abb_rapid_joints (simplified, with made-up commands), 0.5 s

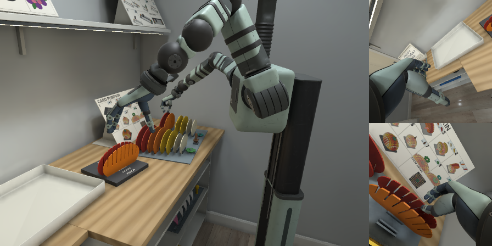R joints 137 71 -13 65 -4 -20 -59, 438 -663 149, 4 0 -100, 97 -23 4, 13, tips 12 26 105, 20 52 106, 5 52 105, -8 34 55. L joints 154 -13 -58 122 -55 -10 -15, 440 349 385, 0 0 -100, -100 0 0, 81, tips 13 10 103, 18 -89 104, 3 -89 105, -11 -90 102. Torso joints 818. Base. Camera 307 962 607, 0 -95 -31, -100 -2 4
T_ROB_R: MoveAbsJ [136.6,70.9,-13.5,65.5,-3.5,-19.6,-58.9], v10, fine, tool0;
T_ROB_R: g_MoveTo 12.7;
T_ROB_R: Set_thumb [12.4,26.5,104.8];
T_ROB_R: Set_index [20.3,51.7,105.6];
T_ROB_R: Set_middle [5.3,51.9,105.3];
T_ROB_R: Set_ring [-8.2,33.5,55.4];
T_ROB_L: MoveAbsJ [154.0,-12.5,-57.6,121.8,-54.8,-9.7,-14.6], v10, fine, tool0;
T_ROB_L: g_MoveTo 80.6;
T_ROB_L: Set_thumb [12.6,10.3,103.3];
T_ROB_L: Set_index [17.7,-89.0,104.3];
T_ROB_L: Set_middle [3.4,-89.5,105.3];
T_ROB_L: Set_ring [-10.5,-90.1,102.1];
Set_torso [817.9];
Set_base [0.0,0.0,0.0];

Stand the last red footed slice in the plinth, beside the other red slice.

T_ROB_R: MoveAbsJ [137.9,70.8,-14.5,66.4,-3.3,-19.0,-59.0], v20, fine, tool0;
T_ROB_R: g_MoveTo 13.0;
T_ROB_R: Set_thumb [12.3,26.6,104.8];
T_ROB_R: Set_index [20.2,51.7,105.6];
T_ROB_R: Set_middle [5.3,52.0,105.3];
T_ROB_R: Set_ring [-8.2,33.6,55.0];
T_ROB_L: MoveAbsJ [154.0,-12.6,-57.6,121.8,-54.8,-9.7,-14.6], v10, fine, tool0;
